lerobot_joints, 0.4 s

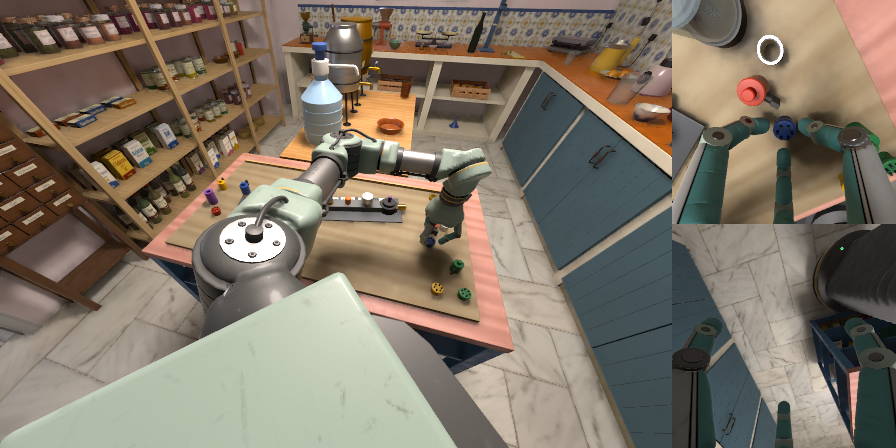R joints 110 70 -87 112 -126 136 84, 396 -382 267, 0 0 -100, 0 100 0, 142, tips 0 -82 147, 71 41 147, -71 41 147. L joints 73 49 -78 95 -136 109 -44, 515 296 48, 0 0 -100, 60 -80 0, 38, tips 0 27 147, 24 -14 147, -23 -14 146. Torso joints 358. Base. Head 61 48. Camera 64 68 571, 32 59 -74, 87 -48 0
{"right_j1.pos": 109.9, "right_j2.pos": 69.6, "right_j3.pos": -87.0, "right_j4.pos": 112.5, "right_j5.pos": -126.2, "right_j6.pos": 136.4, "right_j7.pos": 84.0, "right_grip.pos": 100, "right_thumb_x.pos": 0.0, "right_thumb_y.pos": -81.8, "right_thumb_z.pos": 146.7, "right_index_x.pos": 70.7, "right_index_y.pos": 40.8, "right_index_z.pos": 146.7, "right_middle_x.pos": -70.7, "right_middle_y.pos": 40.8, "right_middle_z.pos": 146.7, "left_j1.pos": 73.4, "left_j2.pos": 48.7, "left_j3.pos": -78.4, "left_j4.pos": 94.7, "left_j5.pos": -136.0, "left_j6.pos": 109.3, "left_j7.pos": -43.7, "left_grip.pos": 27, "left_thumb_x.pos": 0.0, "left_thumb_y.pos": 27.1, "left_thumb_z.pos": 146.9, "left_index_x.pos": 23.6, "left_index_y.pos": -13.9, "left_index_z.pos": 146.7, "left_middle_x.pos": -23.4, "left_middle_y.pos": -13.7, "left_middle_z.pos": 146.4, "t1.pos": 357.8, "forward.pos": 0.0, "left.pos": 0.0, "turn_left.pos": 0.0, "pan.pos": 61.0, "tilt.pos": 47.9}

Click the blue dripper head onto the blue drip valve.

{"right_j1.pos": 109.9, "right_j2.pos": 69.6, "right_j3.pos": -87.0, "right_j4.pos": 112.5, "right_j5.pos": -126.2, "right_j6.pos": 136.4, "right_j7.pos": 84.0, "right_grip.pos": 100, "right_thumb_x.pos": 0.0, "right_thumb_y.pos": -81.8, "right_thumb_z.pos": 146.7, "right_index_x.pos": 70.7, "right_index_y.pos": 40.8, "right_index_z.pos": 146.8, "right_middle_x.pos": -70.7, "right_middle_y.pos": 40.8, "right_middle_z.pos": 146.8, "left_j1.pos": 71.7, "left_j2.pos": 48.4, "left_j3.pos": -78.3, "left_j4.pos": 94.1, "left_j5.pos": -136.4, "left_j6.pos": 107.5, "left_j7.pos": -43.0, "left_grip.pos": 9, "left_thumb_x.pos": 0.0, "left_thumb_y.pos": 16.6, "left_thumb_z.pos": 146.9, "left_index_x.pos": 16.6, "left_index_y.pos": -8.9, "left_index_z.pos": 146.7, "left_middle_x.pos": -16.0, "left_middle_y.pos": -9.3, "left_middle_z.pos": 147.0, "t1.pos": 357.8, "forward.pos": -0.1, "left.pos": 0.1, "turn_left.pos": 0.0, "pan.pos": 61.0, "tilt.pos": 47.9}
